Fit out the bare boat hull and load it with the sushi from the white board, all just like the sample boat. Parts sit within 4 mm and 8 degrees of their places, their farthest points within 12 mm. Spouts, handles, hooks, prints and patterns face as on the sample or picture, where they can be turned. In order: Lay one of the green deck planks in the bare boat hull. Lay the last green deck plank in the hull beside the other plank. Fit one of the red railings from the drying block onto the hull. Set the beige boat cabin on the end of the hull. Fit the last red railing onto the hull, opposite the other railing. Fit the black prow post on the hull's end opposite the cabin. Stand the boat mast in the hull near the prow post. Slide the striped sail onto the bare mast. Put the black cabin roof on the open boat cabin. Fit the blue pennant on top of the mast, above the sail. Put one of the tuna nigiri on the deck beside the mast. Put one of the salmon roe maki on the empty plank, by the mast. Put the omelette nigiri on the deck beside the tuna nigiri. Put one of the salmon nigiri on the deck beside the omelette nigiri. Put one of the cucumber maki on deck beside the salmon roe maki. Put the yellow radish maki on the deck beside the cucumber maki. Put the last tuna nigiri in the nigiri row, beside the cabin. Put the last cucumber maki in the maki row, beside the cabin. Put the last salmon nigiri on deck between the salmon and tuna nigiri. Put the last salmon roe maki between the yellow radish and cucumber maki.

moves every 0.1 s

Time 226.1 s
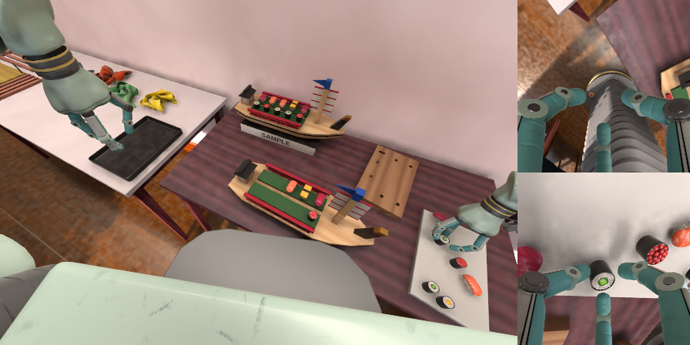C554 R653658297479595477434469432037t500474646i523513647m477513647e643570250 L419579332500600500552500585046t500531646i527484647m473484647e368539286

hold
hold
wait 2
Rt500504501i495497500m505498500
hold
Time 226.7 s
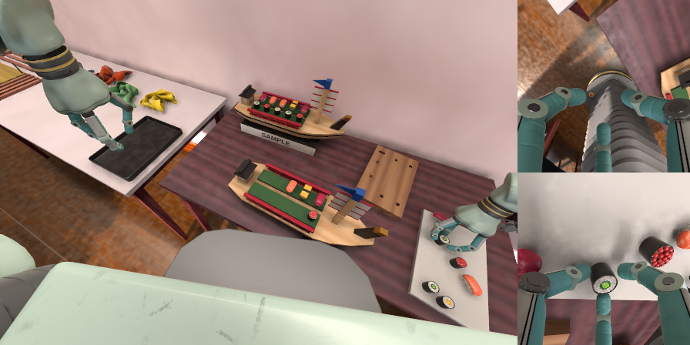C554 R653659297479595477434469432033t500476647i522512647m479512647e643571251 L419579332500600500552500585046t500531646i527484647m473484647e368539287

Rt500505500i495497500m505498500
Rt500506500i495497500m505497500
Rt500501500i499499500m505497500
Rt500503499i496498498m504498498
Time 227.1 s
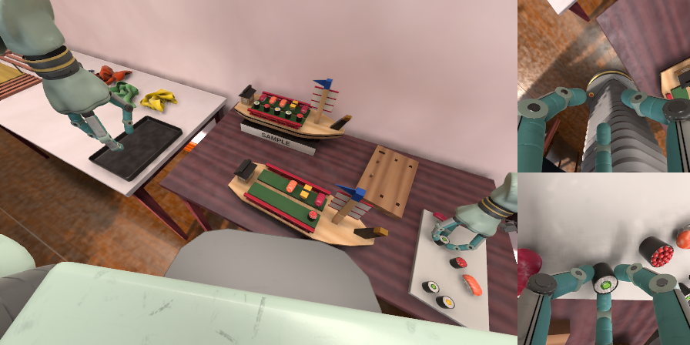C554 R653659297479595477434469432027t500479648i519511648m482511648e643571251 L419579332500600500552500585046t500531646i527484647m473484647e368539287

Rt500504498i494497497m505497497
Rm504498497
R499496499
R497489499500499500500i495497498
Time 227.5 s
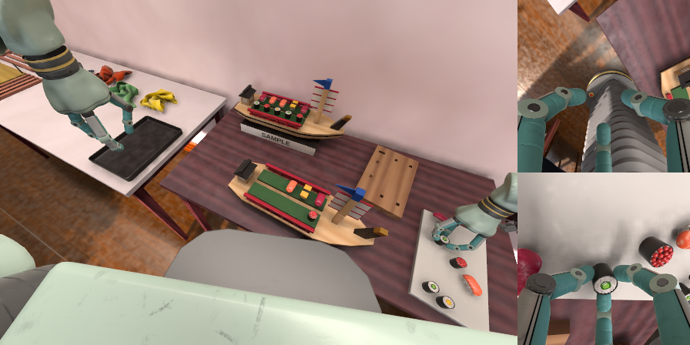C554 R653659297479595477434469432025t500479647i518510647m482510646e643571251 L419579332500600500552500585046t500531646i527484647m473484647e368539287

R490479501500496500500
R479467503500493500500
R464458506501487500500
R449452508500482500500
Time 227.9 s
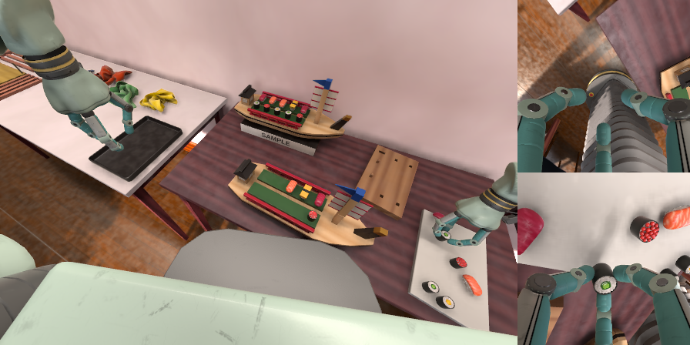C554 R648651298480595476439469427025t500479647i518510647m483510646e644567248 L419579332500600500552500585046t500531646i527484647m473484647e368539286

R437449511500478501500
R432449512500476501500
R430449513500475501500
R430450512500475500500
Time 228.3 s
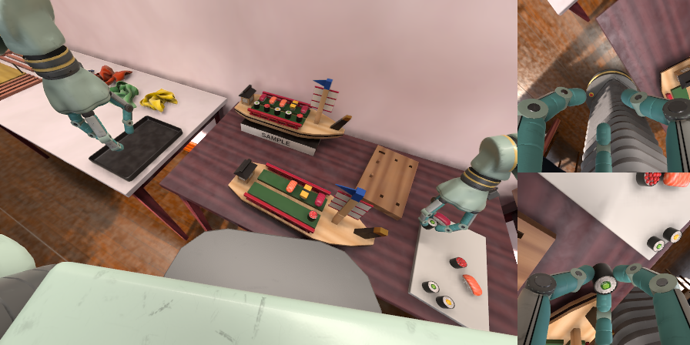C554 R628634302487595472460469414025t500479647i518510647m483510646e645562250 L419579333500600500552500585046t500531646i527484647m473484647e369539287

R431449512500475500500
R431449511500475500500
R431449511499475500500
R430450511499475500500
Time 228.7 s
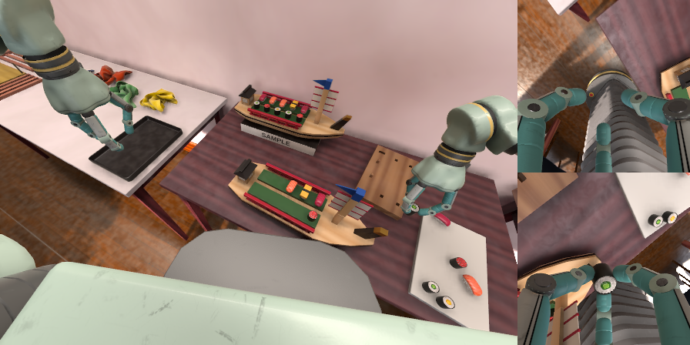C554 R602616307497595470489469405025t500479647i518510647m483510646e641557262 L419579332500600500552500585046t500531646i527484647m473484647e369539287

R430450512499475501500
R430451512500475501500
R429455512500475501500
R426461513500474500500
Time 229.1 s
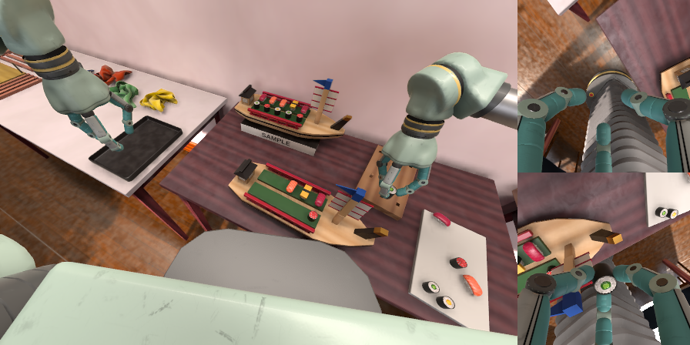C554 R580601311505595470516469406025t500479647i518510647m483510646e632549280 L419579332500600500552500585046t500531646i527484647m473484647e369539286

R422473514500473500500
R419487515500473500500
R420504514500473501500
R425520514500475501500
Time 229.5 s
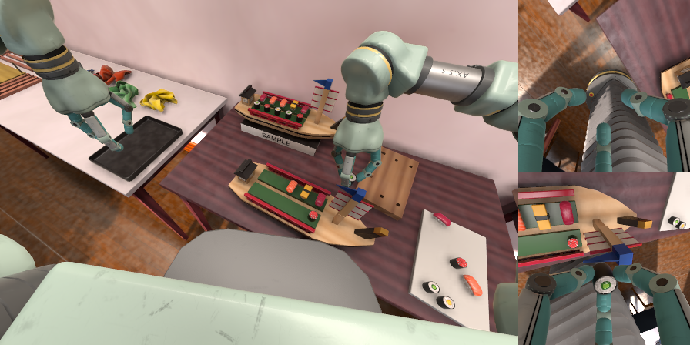C554 R557596316514595472541469414025t500479647i518510647m483510646e612544301 L419579332500600500552500585046t500531646i527484647m473484647e369539286

R437538511500478501500
R452556507500482500500
R468568502500486501500
R481574499501490501500
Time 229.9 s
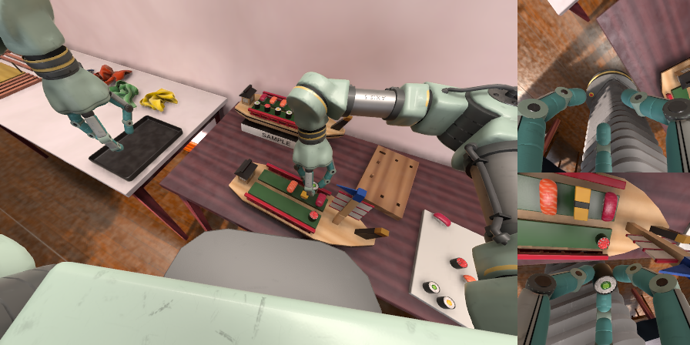C554 R538615319520595475560468427025t500479647i518510647m483510646e595552312 L419579332501600500552500585046t500531646i527484647m473484647e369539286

R488569498501492501500
R491558498501494501500t500504498i496498498m503498499
R492544499e487532501
R494530499500498500500e491523500
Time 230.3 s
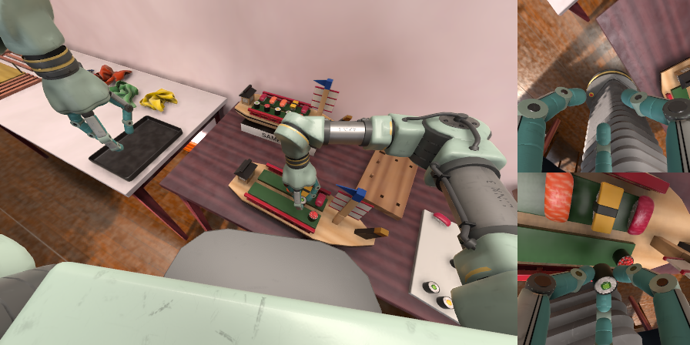C554 R535634319521595477565469431025t500480646i518510646m482510646e590566313 L419579332500600500552500585046t500531646i527484647m473484647e369539286

R497519499e493516500
R499508499501499500500
hold
R501499499
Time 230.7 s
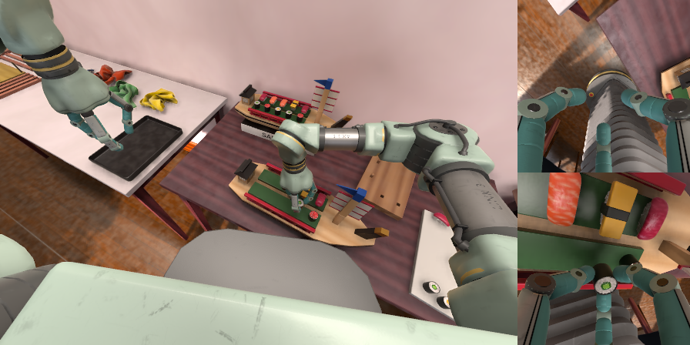C554 R534638319521595478566469431025t500480646i518510646m482510646e588569313 L419579332501600500552500585046t500531646i527484647m473484647e369539286

hold
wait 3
R502499499
R502499498
hold
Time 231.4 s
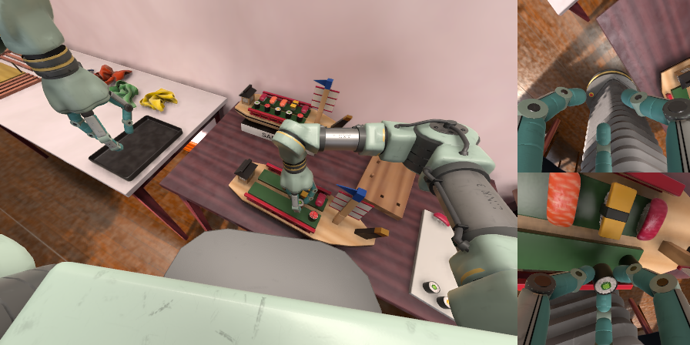C554 R534638319521595478566469431025t500480646i518510646m482510646e589569313 L419579332501600500552500585046t500531646i527484647m473484647e369539286

hold
hold
R501503499
R501507499t500503499i497498499m503498499
R501512499499500500500t500502499i498498499m502499499
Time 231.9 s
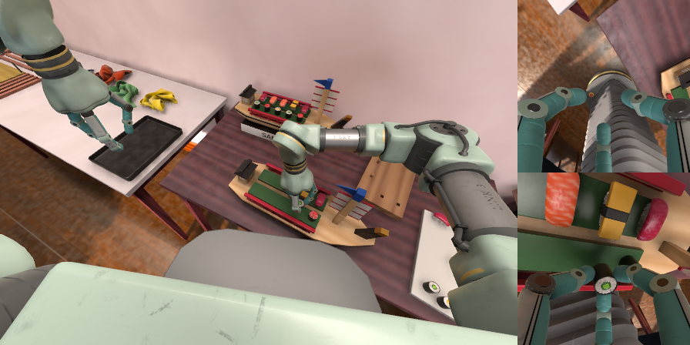C554 R534639319521595478566469431025t500480646i518510646m482510647e589570313 L419579332500600500552500585046t500531646i527484647m473484647e369539286

R501514499
R501515499
R501514499
R501510499i498499499
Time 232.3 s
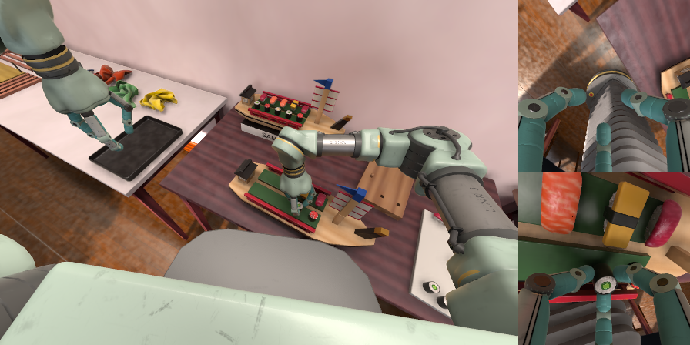C554 R534644319521595477566469432026t500479646i518510646m482510646e588573312 L419579332500600500552500585046t500531646i527484647m473484647e369539286

R501507498
hold
R500501499
hold
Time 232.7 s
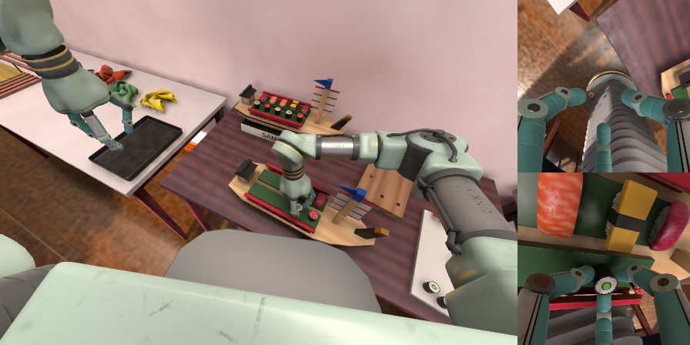C554 R534646319521595477566469431026t500480646i518511646m482511646e588574312 L419579332500600500552500585046t500531646i527484647m473484647e369539286

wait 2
Rt500501500i498499500m501499500
R501498499i499499500
R501497499t500499500i501500500m499500500
R501496498t500498500i502501500m498501500
R501491498t500496500i503502500m497502500
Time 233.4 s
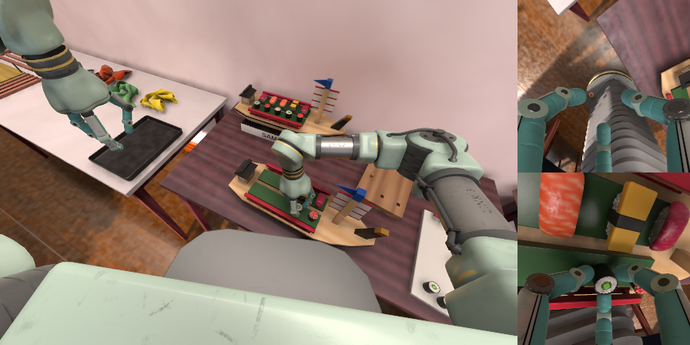C554 R534645319521595477566469432028t500479646i519511647m481511647e588574312 L419579332501600500552500585046t500531646i527484647m473484647e369539286

R502483498t500496500i503502500m497502500
R504467496500502500500m497502500
R506452493500503500500t500498500m498501500
R509436486500505500500i501500500e514465500
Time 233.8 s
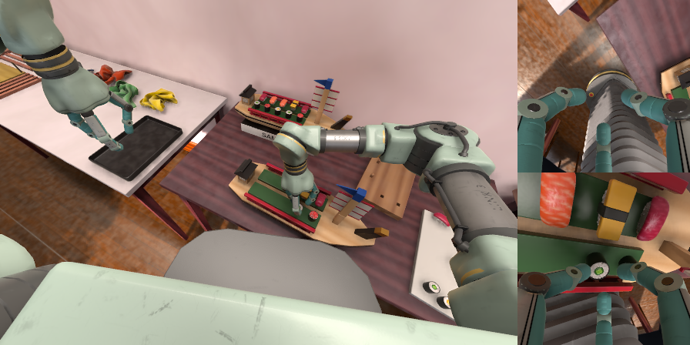C554 R535637318521595477565469431036t500475647i522513647m478513647e590569312 L419579332500600500552500585046t500531646i527484647m473484647e369539286

R511427480500507500500t500499500e519461497
R518422476500510500500e526460492
R526424475500513500500
R540435472500518500500
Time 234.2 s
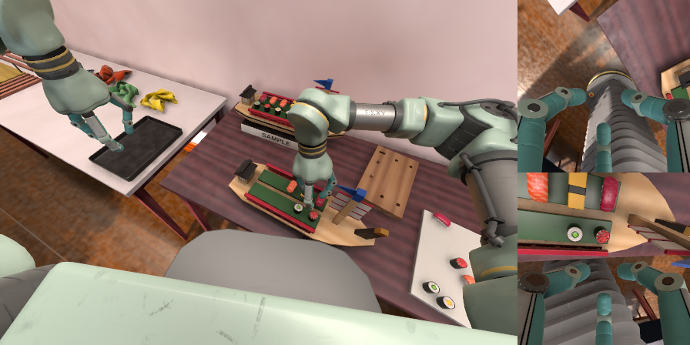C554 R540613312518595476558469424037t500474647i523513647m477514647e598556310 L419579332501600500552500585046t500531646i527484647m473484647e369539286

R554448467499523500500
R566463463499528500500
R573477460499531500500
R574496459499531499500
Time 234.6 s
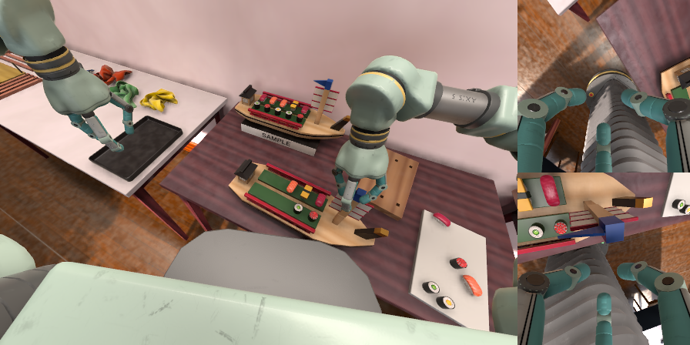C554 R559599301510595471534470411037t500474647i523513647m477514647e619551295 L419579332501600500552500585046t500531646i527484647m473484647e369539286

R573514458499531499500
R568530459499530499500
R565539459500529499500
R563544460500528499500
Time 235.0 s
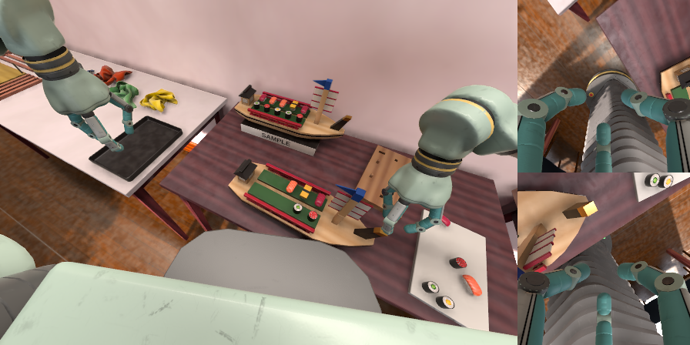C554 R578604290501595469505469405037t500474647i523513647m477514647e639556267 L419579332501600500552500585046t500531646i527484647m473484647e368539286

R562546459500527499500
R562547459500527499500
R562547458500527500500
R562546458500528500500
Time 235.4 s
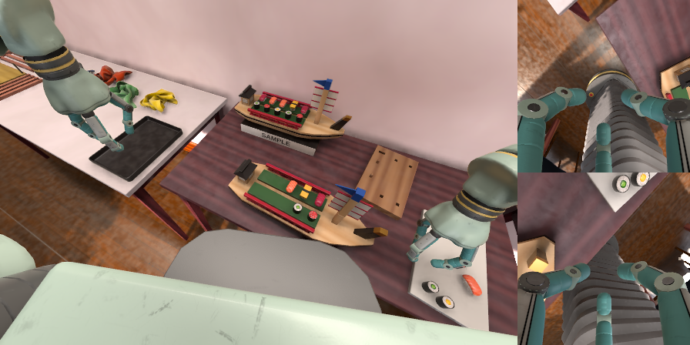C554 R601622275490595470472468409037t500474647i523513647m477514647e647558236 L419579333500600500552500585046t500531646i527484647m473484647e368539287

R562546458500528499500
R560545459500527499500
R557544461501525499500
R549540467501522499500
